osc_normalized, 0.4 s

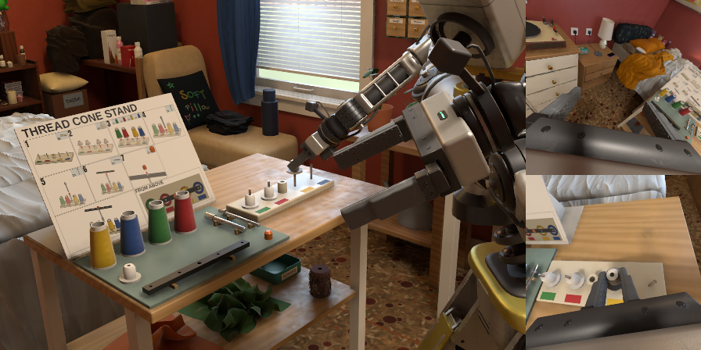R 326 -555 881, 64 -33 -70, -46 -89 0, 23. L 299 381 1184, 88 -9 -46, -3 -99 12, 110. Base. Camera 371 958 1407, 2 -94 -34, -100 -1 -4

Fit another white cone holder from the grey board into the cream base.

[-0.005, -0.006, -0.212, 0.000, 0.000, 0.000, 1.00, 0.000, 0.000, 0.000, 0.000, 0.000, 0.000, -1.00, 0.000, 0.000, 0.000]
